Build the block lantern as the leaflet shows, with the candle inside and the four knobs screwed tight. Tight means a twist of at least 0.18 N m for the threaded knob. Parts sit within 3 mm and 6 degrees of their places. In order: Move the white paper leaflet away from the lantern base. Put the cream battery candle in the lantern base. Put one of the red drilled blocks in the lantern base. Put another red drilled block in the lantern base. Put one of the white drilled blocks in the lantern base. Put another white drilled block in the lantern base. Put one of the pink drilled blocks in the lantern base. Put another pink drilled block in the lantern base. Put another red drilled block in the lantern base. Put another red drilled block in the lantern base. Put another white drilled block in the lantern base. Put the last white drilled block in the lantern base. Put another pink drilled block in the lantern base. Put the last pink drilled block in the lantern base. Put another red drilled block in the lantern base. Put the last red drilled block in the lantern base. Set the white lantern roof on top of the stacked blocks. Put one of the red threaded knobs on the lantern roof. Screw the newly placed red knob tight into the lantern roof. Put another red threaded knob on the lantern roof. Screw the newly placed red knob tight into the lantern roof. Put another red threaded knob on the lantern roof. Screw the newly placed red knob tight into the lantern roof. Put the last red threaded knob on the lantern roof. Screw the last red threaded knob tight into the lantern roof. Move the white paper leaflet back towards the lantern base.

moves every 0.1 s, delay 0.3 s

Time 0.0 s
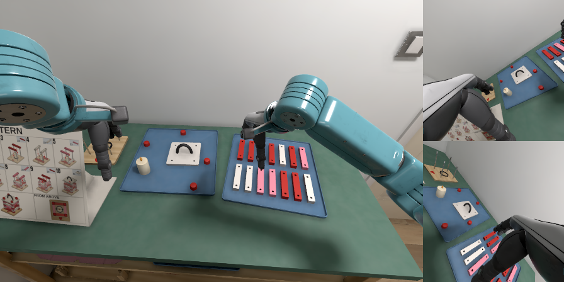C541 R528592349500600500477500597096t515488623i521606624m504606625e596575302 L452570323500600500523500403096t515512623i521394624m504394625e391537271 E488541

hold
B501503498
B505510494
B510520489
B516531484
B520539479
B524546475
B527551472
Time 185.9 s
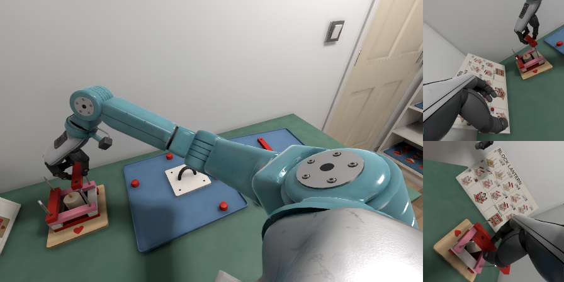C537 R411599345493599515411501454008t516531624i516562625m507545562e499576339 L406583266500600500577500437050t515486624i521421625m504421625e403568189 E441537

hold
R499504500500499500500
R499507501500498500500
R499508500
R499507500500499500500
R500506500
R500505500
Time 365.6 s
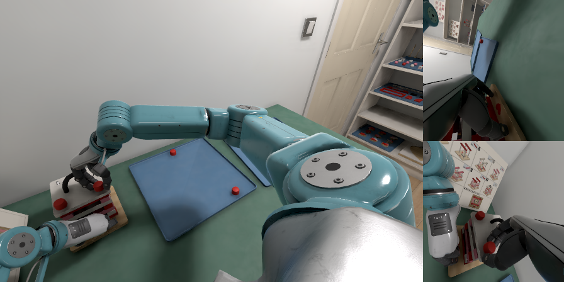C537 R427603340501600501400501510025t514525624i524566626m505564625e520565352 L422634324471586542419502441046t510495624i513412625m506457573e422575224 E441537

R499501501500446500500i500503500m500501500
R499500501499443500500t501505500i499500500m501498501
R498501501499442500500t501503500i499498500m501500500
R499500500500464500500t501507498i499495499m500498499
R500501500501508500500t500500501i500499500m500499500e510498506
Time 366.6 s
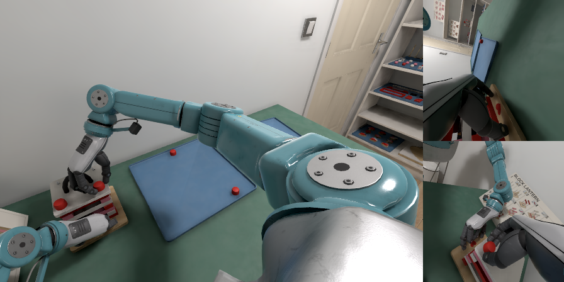C537 R426603340500600500444501417022t515528624i524565625m506565625e505562349 L422634325471586542419501441046t510495624i513412625m506457573e423575224 E441537

R499500500500550501500
R499500500500550501500t502511497
R499500500499552501500t502510497
R498501500499555500500t503509498i499495499m500495499
R498500500500557500500t502508498m500496499
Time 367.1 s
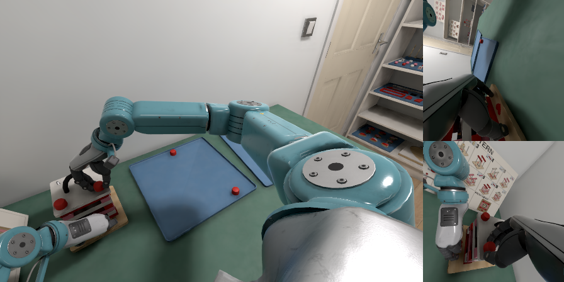C537 R427603340501600501400501508018t514531624i524564625m507564625e521562353 L423634325471586542419502441046t510495624i513412625m506457573e423575224 E441537

R498500500500555500500t502507498i499496499m500497499
R499500501500521500500t501503499i500499499m500499499
R499500501500476499500t500501500i500501500m500500499
R500501501500450499500t500499500i500502500m500501500
R500501501500443500500i500502500m500502500e535487514
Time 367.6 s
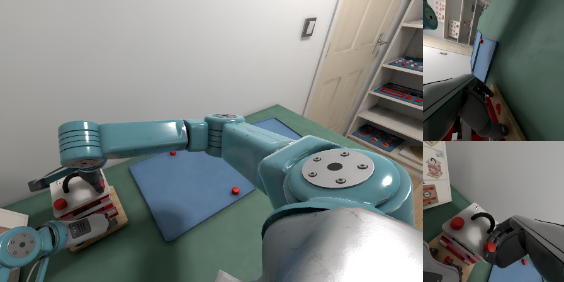C537 R426603339499600499447500585018t514530624i524564625m506564625e508568348 L423634325471586542419502441046t510495624i513412625m506457573e423575224 E441537

R500501501500444500500t499498500i500503500m500503500
R499500502499448500500e515486507
R499501501499450500500i500501500
R498501501499451500500m500503500
R498500502499451500500t501499500m500501500
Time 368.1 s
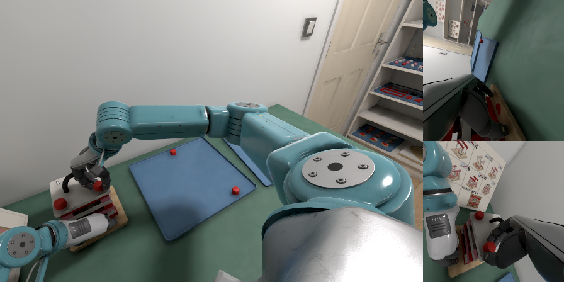C537 R427603339501600501403501523022t514528624i524566625m506565625e520563353 L423634325471586542419502441046t510495624i513412625m506457573e423575224 E441537

R498500502499448500500t501498500
R499501501500445500500t501503500i500498500m500497500
R499501501500443500500i500496500m500496500
R499501500500453500500m500496500
R499501500500493500500t500503499i499500500m500499500
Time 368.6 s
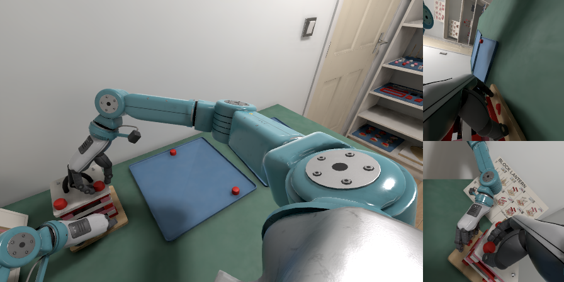C537 R427603340500600500429500429027t514526624i524567625m506568625e513561351 L423634324471586542419502441046t510495624i513412625m506457573e423575224 E441537

R500501501501534499500t501508498i499499499m500499499e535504515
R501501501501554499500t501513497i499497499m500497499
R501501500500556500500t502512497i500495499
R500501499499553501500i500494499m500495499
R499501499499550501500t503511497i499494499m500495498
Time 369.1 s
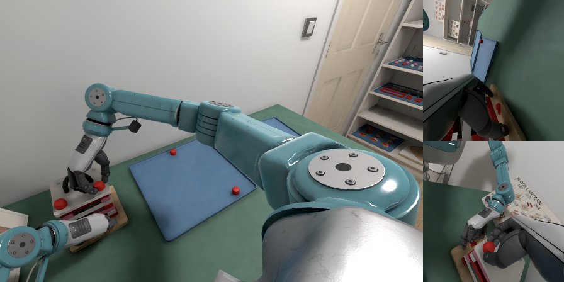C537 R426603340500600501441501419020t514530624i523565625m506565625e504561348 L423634324471586542419502441046t510495624i513412625m506457573e422575224 E441537

R499501499499548500500t503512497
R499501499500548500500
R499501499500550500500t503511497
R498501500500553501500t504510498m499496499
R498501500501556500500t504509498i500495499
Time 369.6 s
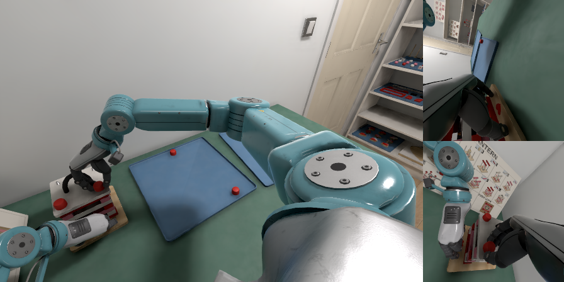C537 R427603340501600500400501499018t513531624i523564625m506564624e521561353 L423634324471586542419502441046t510495624i513412625m506457573e423575224 E441537

R498501500501558500500t503509498
R498500500501541500500t502505498i500497499m500498499
R498500500501498500500t500501500i499500500m501500500
R498501501501461500500t500499500i499501500m500501500
R500501502500445500500t500499500i500502500m500502500
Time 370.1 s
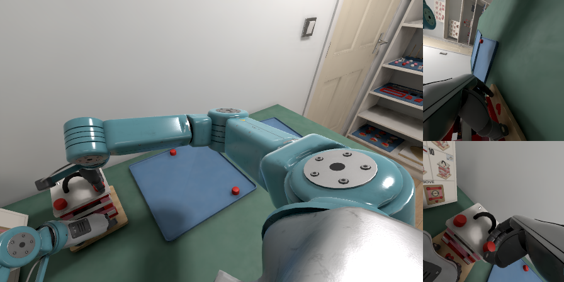C537 R427603339500600499442501582019t514531624i524564625m506564625e510565349 L423634325471586542419502441046t510495624i513412625m506457573e423575224 E441537

R500501501500444500500t499498500i500503500m500503500e532488511
R499500501499448501500m500503500e521485508
R499500501499451501500i500502500
R498501502499452501500t500499500m501503500
R498501502500452500500t500498500
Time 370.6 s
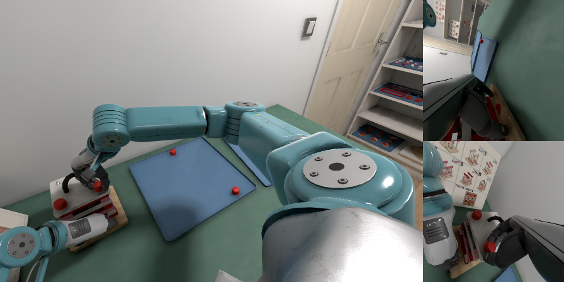C537 R427603339501600500405501532022t514529624i524566625m506566625e519563352 L423634324471586542419502441046t510495624i513412625m506457573e423575224 E441537

R498500502500451500500t501498500m500499500
R499501501500448500500m500499500
R499501501500445500500t502504500i500495500m500496501
R499501501500443500500m500496501
R498500500500464500500t501502500i500499500m499500500
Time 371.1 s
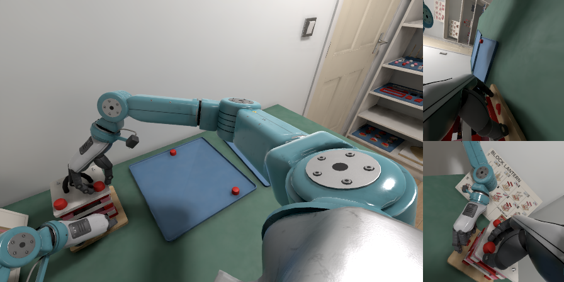C537 R427603340500600500421501439027t514526624i524568625m507568625e516561352 L423634325471586542419502441046t510495624i513412625m506457573e423575224 E441537

R499501500500507499500t501505499i500499499m500499499e507498504
R501501501501541499500t500510497i500497499m500497498
R502501501500554499500t501513496i499495498m500495498
R500500500500555500500
R499500500500552501500t502510497i499493498m500495498
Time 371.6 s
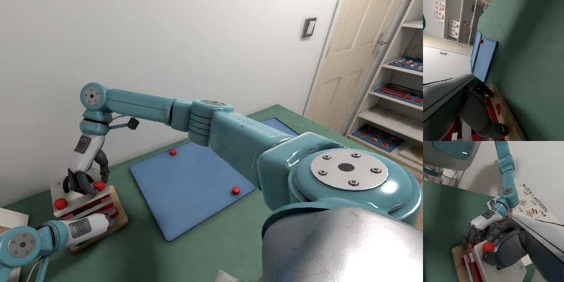C537 R426603340500600500453500412022t516529624i524565625m506566625e500559347 L423634325471586542419502441046t510495623i513411625m506457573e423575224 E441537

R499500500500549501500m500496499
R499500499500547501500
R499500499499547501500t503510498i499494499
R499500500499550501500
R498500500500554500500
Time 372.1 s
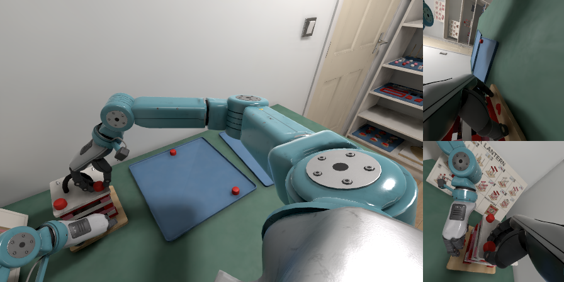C537 R427603340501600501402501478018t514531623i524565625m506564624e520559354 L423634324471586542419502441046t510495624i513412625m506457573e423575224 E441537

R498500500500557499500
R498500500500558500500
R498500500501545500500t503509498i499496499m500498499
R499500500501523499500t504508498
R499500501500507499500t504507498i499497499
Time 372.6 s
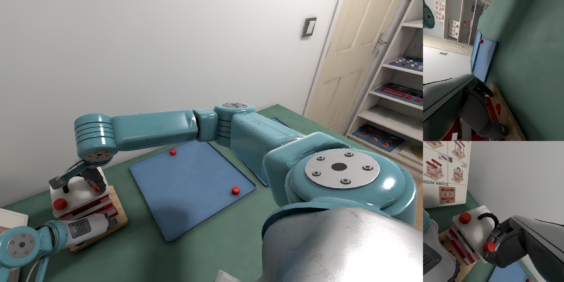C537 R427603339500600499432500573018t514531624i524564625m506564625e513563351 L423634325471586542419502441046t510495624i513412625m506457573e423575224 E441537

R499500501t504506498m500498499
hold
Rt503508498i499496499
Rt503511498i499494499m500497499
Rt501505499i500497500m500498500
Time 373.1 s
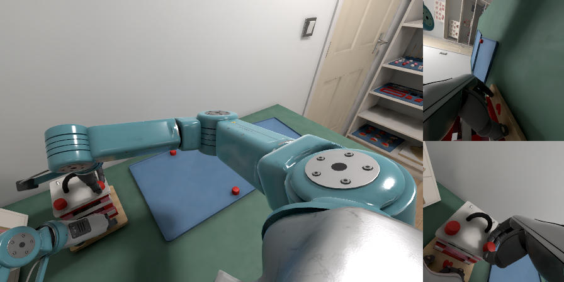C537 R427603339500600500457500590019t515530624i524565625m506564624e504565347 L423634325471586542419502441046t510495624i513412625m506457573e423575224 E441537

R499501501t500499500i501500500m500501500
R499501501500487500500i500501500
R499502501500465500500t500498500i500502500m500502500
R500502501499449499500t500498500i499503500m500502500e539489516
R501501501499444499500i500502500
R500500501500445500500
R500501501499448501500t500499500m500501500e519488507
R499501501499451501500
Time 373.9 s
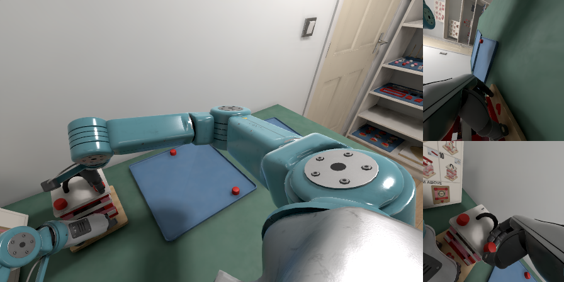C537 R426603339501600500423501564023t515528624i524567626m506566625e513563351 L423634325471586542419502441046t510495624i513412625m506457573e423575224 E441537

R498502501499452500500
R498501502499452500500m500501500
R499500502499450500500t500499500
R499501501500447500500t500501500i500499500
R499501500500445500500i500498500m500499500
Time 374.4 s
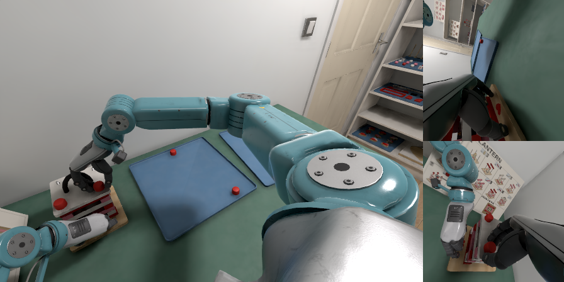C537 R427603339501600500403501476026t515527624i524568625m506567625e520559354 L423634325471586542419502441046t510495623i513411625m506457573e423575224 E441537

R499501500500444500500t501504500
R499500500500472500500t500502500i500497500m500498500
R499501501501516499500t500502500i500498500m500499500e517499508
R501502502501546499500t500507498i500497499m500498499
R502501501500555499500t501512497i499495499m500496499
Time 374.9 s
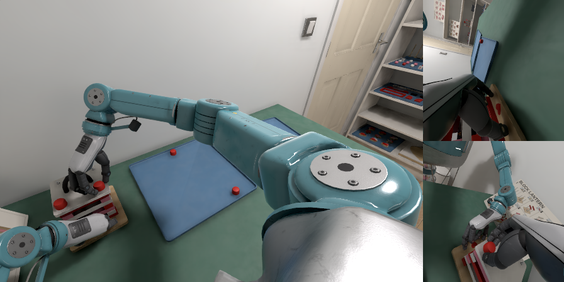C537 R427603340500600500455500411025t515527624i524566625m506567625e500559347 L423634324471586542419502441046t510495623i513412625m506457573e423575224 E441537

R500500500500553500500t501512497i499494498
R499500500500549501500i499493498m500495498
R499501500499547501500t501510497m500494498
R499501500499547501500t502511497
R499500500500547500500
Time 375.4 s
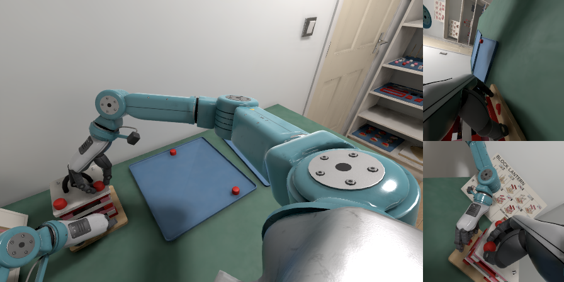C537 R427603340501600501420501440019t515531624i524564625m506566625e516559353 L423633324471586542419502441046t510495624i513412625m506457573e422575224 E441537

R499500500500550500500
R498501501500555500500
R498501501500557500500t502509498
R499500501500557500500t502508498i499495499
R499500501500529500500t501504499i499498499m500498499
